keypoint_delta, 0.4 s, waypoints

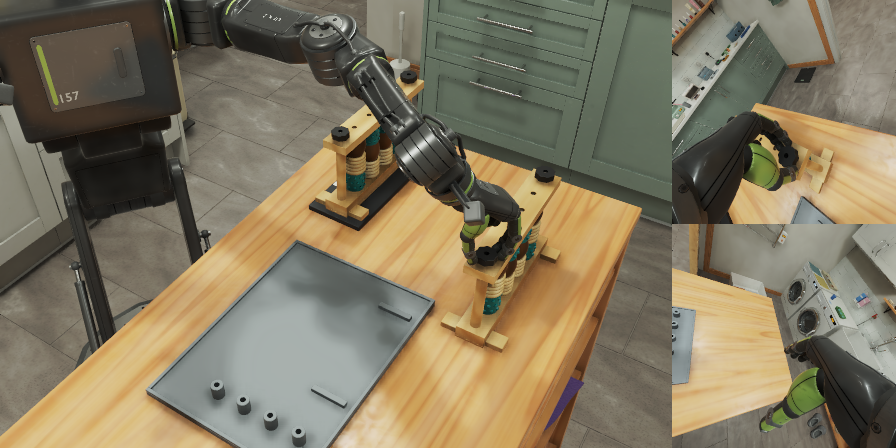R -440 597 609, 0 100 0, 34 0 -94, 96, tips 15 -12 123, 21 106 124, 4 106 125, -13 107 122, -28 104 102. L 209 754 788, 0 100 -1, -94 0 -34, 28, tips 15 -24 125, 24 -67 126, 7 -67 125, -10 -40 66, -21 -39 60. Base. Camera 938, -1 66 75, 100 2 0

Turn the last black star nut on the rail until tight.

R499500499 L501500499514501512483501489t501483496i499508498m499507497r500500497l501500497
